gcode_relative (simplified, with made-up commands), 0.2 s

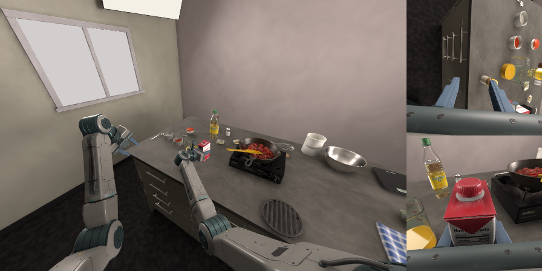R 808 -265 144, 52 -81 -29, -84 -54 0, 45. L 758 134 283, 46 -28 -84, 51 -69 51, 50. Camera 143 -28 670, 82 -27 -51, -31 -95 0

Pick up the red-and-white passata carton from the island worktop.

T1 G91 G1 X17.0 Y29.8 Z33.9 A0.0 B-0.8 C6.3 S39.2
T2 G91 G1 X0.0 Y0.0 Z0.0 A0.0 B0.0 C0.0 S50.9
